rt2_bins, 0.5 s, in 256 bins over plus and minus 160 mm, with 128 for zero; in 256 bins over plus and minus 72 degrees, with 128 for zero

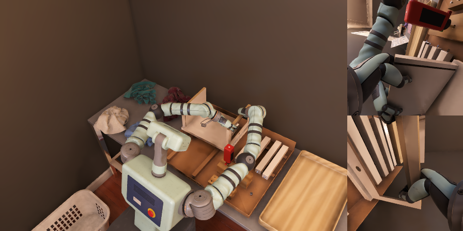R 777 -67 201, 58 8 -81, -6 100 5, 9, tips 10 28 104, 18 49 105, 2 50 105. L 629 -71 206, 49 -23 -84, 8 97 -22, 9, tips 10 -29 103, 17 -50 105, 0 -51 104. Base. Camera -333 -600 1373, 50 52 -69, 65 -75 -9

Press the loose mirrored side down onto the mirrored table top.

0 128 128 122 128 128 128 255 128 128 128 128 128 128 128 128 128 128 128 123 128 128 128 255 128 128 128 128 128 128 128 128 128 128 128 128
